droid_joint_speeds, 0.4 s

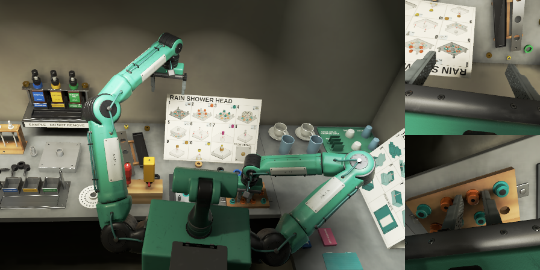R joints 132 47 -124 138 -72 69 -100, 376 -191 32, 0 0 -100, 0 100 0, 29. L joints 140 16 -127 60 139 -101 33, 643 162 351, 0 0 -100, 0 100 0, 110. Torso joints 476. Base. Camera -611 53 1306, 73 -3 -69, 5 -99 9

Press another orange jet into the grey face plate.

[0.00, 0.00, 0.00, -0.01, 0.00, 0.00, -0.01, 1.00, 0.00, 0.00, 0.00, 0.00, 0.00, 0.00, 0.00, 0.00, 0.000, 0.000, 0.000, 0.000]
